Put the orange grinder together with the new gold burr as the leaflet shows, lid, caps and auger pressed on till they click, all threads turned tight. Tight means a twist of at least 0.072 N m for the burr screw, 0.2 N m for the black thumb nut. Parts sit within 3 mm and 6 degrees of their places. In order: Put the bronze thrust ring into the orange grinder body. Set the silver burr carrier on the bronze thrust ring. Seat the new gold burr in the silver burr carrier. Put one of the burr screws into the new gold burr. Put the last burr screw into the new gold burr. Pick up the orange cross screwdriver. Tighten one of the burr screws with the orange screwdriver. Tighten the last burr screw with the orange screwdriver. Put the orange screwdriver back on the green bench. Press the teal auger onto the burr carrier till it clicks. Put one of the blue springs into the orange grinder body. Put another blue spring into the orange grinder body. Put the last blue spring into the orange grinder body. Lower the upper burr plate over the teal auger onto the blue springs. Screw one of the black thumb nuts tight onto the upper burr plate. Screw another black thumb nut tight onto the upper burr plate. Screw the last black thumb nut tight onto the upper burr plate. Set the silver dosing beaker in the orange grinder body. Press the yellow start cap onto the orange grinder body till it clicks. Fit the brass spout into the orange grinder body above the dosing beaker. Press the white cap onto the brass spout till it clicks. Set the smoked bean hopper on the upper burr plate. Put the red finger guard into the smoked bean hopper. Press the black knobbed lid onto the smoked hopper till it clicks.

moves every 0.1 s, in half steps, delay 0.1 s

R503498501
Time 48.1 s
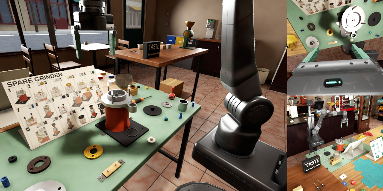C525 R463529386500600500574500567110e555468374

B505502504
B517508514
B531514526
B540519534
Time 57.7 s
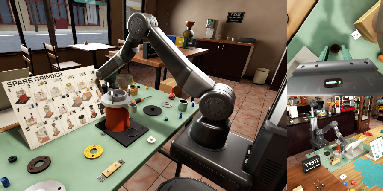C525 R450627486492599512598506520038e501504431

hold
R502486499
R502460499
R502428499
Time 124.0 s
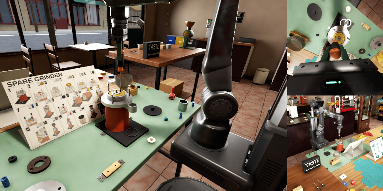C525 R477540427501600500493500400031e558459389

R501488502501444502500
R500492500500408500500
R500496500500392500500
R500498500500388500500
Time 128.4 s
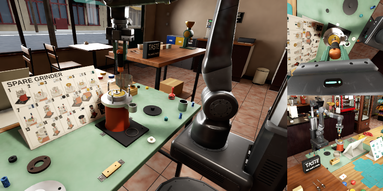C525 R477540428500600500593500464031e558459389

R500504500500614500500
R502504499501614502500
R502504499501616502500
R500504500501608502500
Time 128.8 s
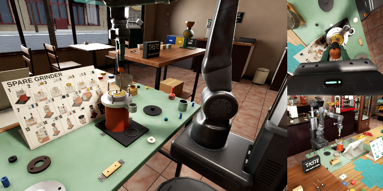C525 R477540428501600500523500403031e558459389

R500504500501566502500
R500504500501524502500
hold
hold
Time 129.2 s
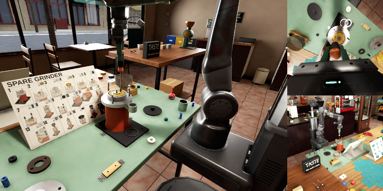C525 R477540427501600500494500400031e558459389

R500494500501494502500
R498488501501482502500
R500488500500446500500
R502492499500408500500
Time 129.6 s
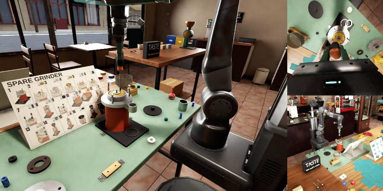C525 R477538428500600500505500400031e559459389

R501496502500392500500
R501498502500390500500
R500500500500390500500
R500500500500388500500
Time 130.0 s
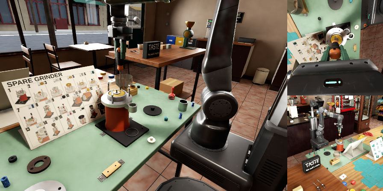C525 R477538428500600500576500435031e558459389

R502498499500388500500
R502498499500388500500
R502498499500388500500
R500500500500388500500
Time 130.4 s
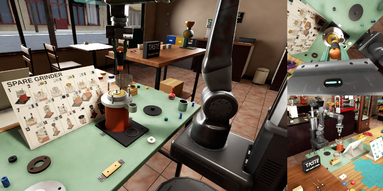C525 R477538428500600500599500515031e559459389

R500500500500390500500
R502498499500390500500
R501498497500388500500
R501498497500388500500
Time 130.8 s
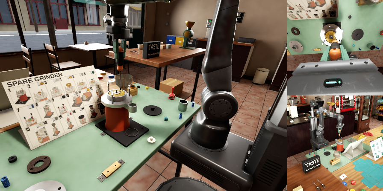C525 R477538428500600500554500584031e559459389

R502498499500388500500
R502498499500388500500
R502500499500388500500
R504500499500388500500
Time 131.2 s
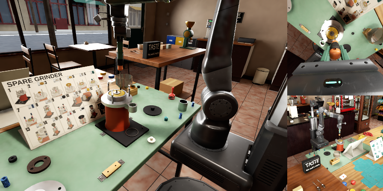C525 R477538427500600500472500596031e559459389

R504498500500390500500
R503498501500390500500
R503498501501388502500
R502500499501396502500
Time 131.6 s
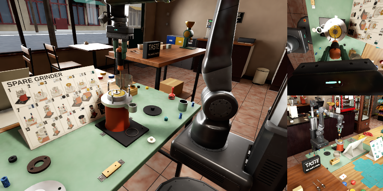C525 R477538427500600500409500542031e559459389

R502504499500436500500
R502508499500478500500
R503510501500496500500
R503508501500508500500
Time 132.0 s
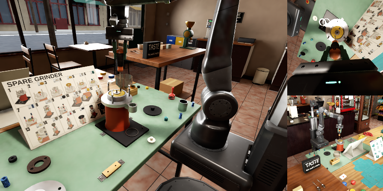C525 R477539427500600500400500503031e559459389

R500506500502548499500
R500504500502590499500
R500504500500610500500
R501504502500614500500
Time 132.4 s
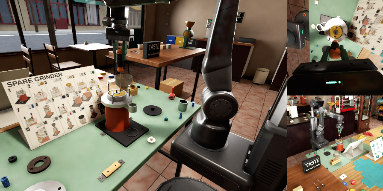C525 R477540427500600500412500547031e558459389

R500504500500614500500
R500504500500614500500
R500504500500616500500
R500504500500616500500
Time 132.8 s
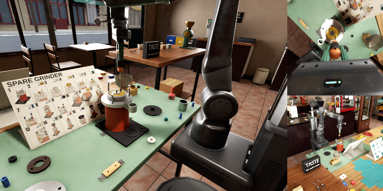C525 R477540427500600500478500598031e558459389

R502504499500614500500
R502504499500614500500
R502504499498614501500
R501504502498614501500
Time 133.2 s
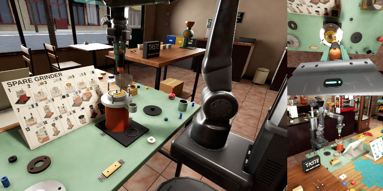C525 R477540427500600501560499580031e558459389

R500504500498614501500
R502504499500616500500
R502504499501616502500
R502504499499614503500
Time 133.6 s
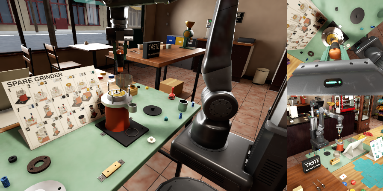C525 R477540428501600501600499506031e558459389

R500504500499614503500
R500504500500614500500
R500504500501614502500
R502504499501616502500
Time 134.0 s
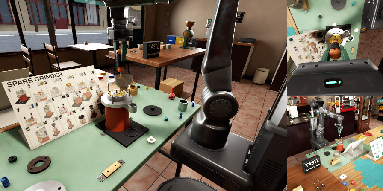C525 R477540428501600500570499428031e558459389

R500504500501616502500
R500504500501606502500
R500504500501566502500
R500504500501524502500
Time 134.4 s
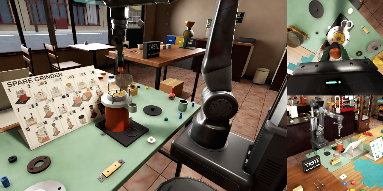C525 R477540428501600500498500400031e558459389

hold
hold
R500496500501496502500
R500488500501482502500
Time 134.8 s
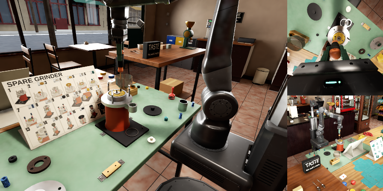C525 R477540428501600500494500400031e558459389

R500488500501444502500
R500492500500408500500
R500496500500392500500
R500500500500390500500
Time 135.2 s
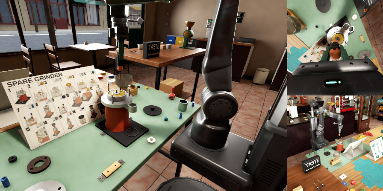C525 R477538428500600500552500415031e558459389

R502500499500390500500
R502498499500388500500
R502498499500388500500
R500498500500388500500
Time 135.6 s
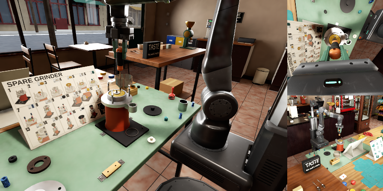C525 R477538428500600500596500473031e558459389

R500498500500388500500
R502500499500390500500
R502500499500390500500
R502498499500388500500
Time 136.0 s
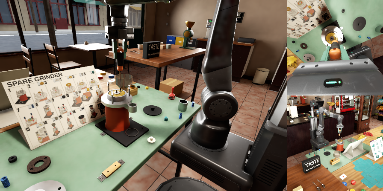C525 R477538427500600500584500554031e558459389

R502498499500388500500
R502498499500388500500
R502498499500388500500
R502500499500388500500
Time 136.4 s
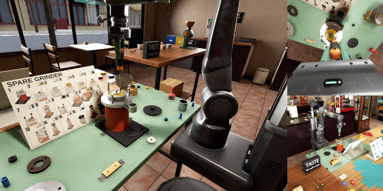C525 R477538427500600500514500599031e559459389

R502500499500388500500
R502498499500390500500
R503498501500390500500
R503498501501388502500
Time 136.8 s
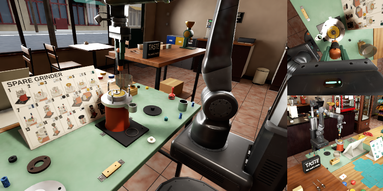C525 R477538427500600500435500576031e558459389

R502498499501388502500
R504500499500396500500
R502504499500436500500
R503508501500478500500
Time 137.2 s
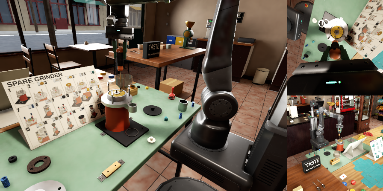C525 R477539427500600500400500508031e559459389

R503510501
R502508499500508500500
R502504499502548499500
R500504500502590499500
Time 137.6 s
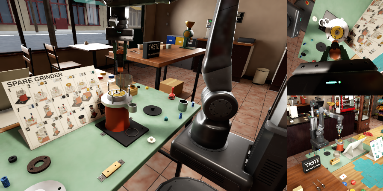C525 R477540427500600500401500511031e558459389

R500504500500610500500
R500504500500614500500
R500504500500614500500
R500504500500614500500
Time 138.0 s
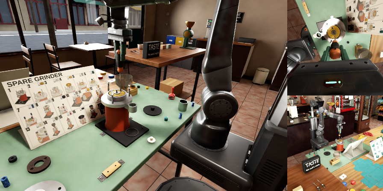C525 R477540427500600500440500580031e558459389

R500504500500616500500
R502504499500616500500
R503504501500614500500
R503504501498614501500
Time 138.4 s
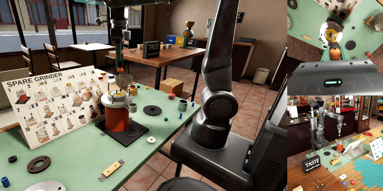C525 R477540427500600501521499598031e558459389

R501504502498616501500
R500504500500616500500
R502504499500614500500
R502504499501614502500
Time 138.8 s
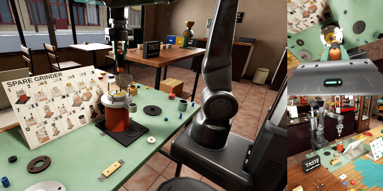C525 R477540428501600501588499547031e558459389

R502504499499614503500
R500504500498614501500
R500506500498616501500
R502506499501616502500
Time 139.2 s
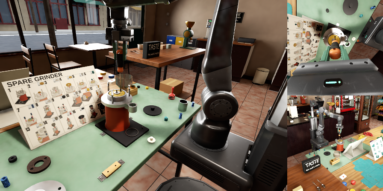C525 R477540428501600500589499454031e557459389

R502504499501614502500
R500504500501614502500
R500504500501616502500
R500504500501608502500
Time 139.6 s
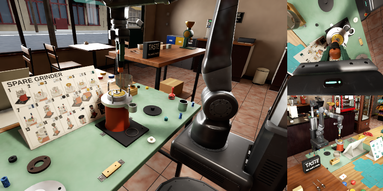C525 R477540428501600500533500406031e558459389

R500504500501566502500
R500504500501524502500
hold
hold
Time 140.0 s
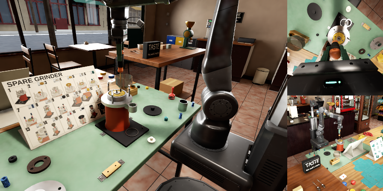C525 R477540428501600500493500400031e558459389

R500496500501494502500
R500490500501482502500
R501490502500446500500
R500492500500408500500
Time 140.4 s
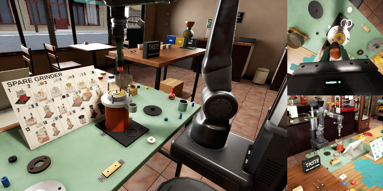C525 R477539428500600500505500400031e558459389

R500496500500392500500
R502498499500390500500
R502498499500390500500
R500498500500388500500
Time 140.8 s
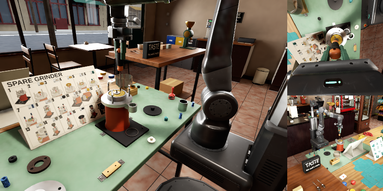C525 R477539428500600500576500435031e558459389

R500500500500388500500
R500500500500388500500
R502498499500388500500
R502498499500388500500
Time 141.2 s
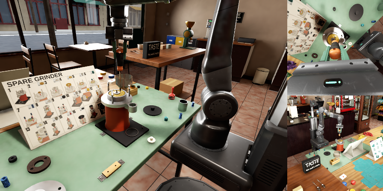C525 R477539428500600501599500515031e558459389

R502498499500390500500
R502498499499390498500
R502498499499388498500
R502500499500388500500
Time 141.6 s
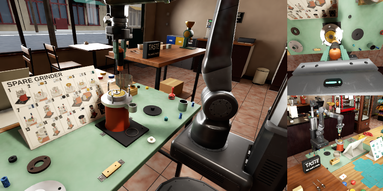C525 R477538427500600500554500584031e558459389

R502500499500388500500
R502498499500388500500
R502498499500388500500
R502498499500388500500
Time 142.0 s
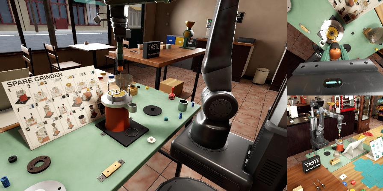C525 R477539427500600500462500592031e558459389

R502500499500390500500
R502500499500390500500
R504498500500388500500
R504498500500396500500
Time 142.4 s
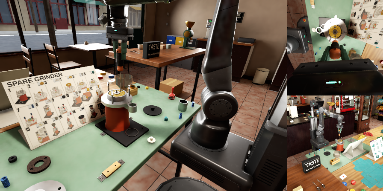C525 R477539427500600500409500542031e558459389

R503504501498436501500
R500508500498478501500
R502510499501496502500
R502508499503508501500
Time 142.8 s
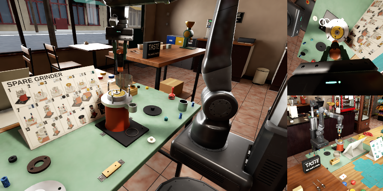C525 R477540427500600499400500504031e558459389

R502506499500548500500
R500506500499590498500
R500506500499610498500
R502506499500614500500
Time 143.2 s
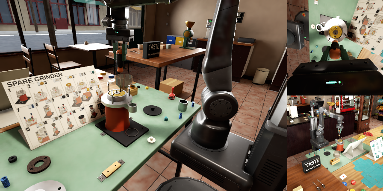C525 R477540427500600500412500547031e558459389

R502506499500616500500
R500506500499616498500
R500506500497614499500
R503506501498614501500
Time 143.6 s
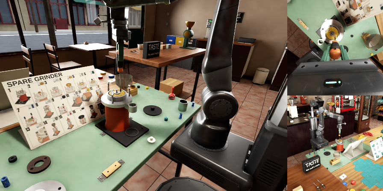C525 R477540427500600501479499598031e558459389

R502506499498616501500
R500506500498616501500
R500506500497614499500
R500506500498614501500
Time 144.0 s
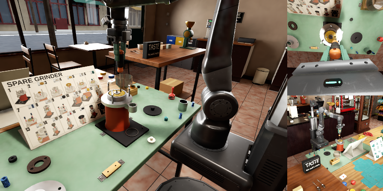C525 R477540428500600501561499580031e558459389

R502506499498616501500
R502506499498616501500
R502506499498614501500
R502506499500614500500
